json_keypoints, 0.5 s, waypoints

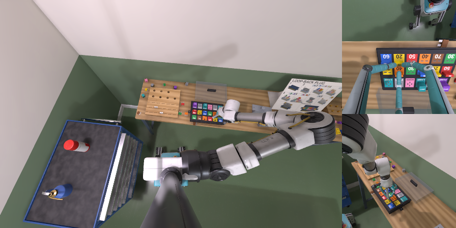R 397 -401 78, 13 -2 -99, 61 79 7, 19, tips 0 -15 200, 14 8 200, -15 9 199. Base. Camera 34 -11 1094, 36 0 -93, -1 -100 -1
{"arm": {"points": [381.0, -398.9, 196.9, 385.2, -416.8, 76.7, 409.0, -385.8, 79.3], "thumb": [0.0, -14.9, 199.7], "index": [13.8, 7.7, 199.6], "middle": [-15.1, 8.5, 199.4]}, "base": [0.0, 0.0, 0.000]}

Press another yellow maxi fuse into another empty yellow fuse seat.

{"arm": {"points": [381.1, -399.3, 188.7, 387.4, -414.5, 68.7, 407.0, -389.0, 70.8], "thumb": [0.0, -13.0, 200.1], "index": [11.1, 6.4, 200.0], "middle": [-11.9, 6.4, 199.7]}, "base": [0.0, 0.2, 0.000]}
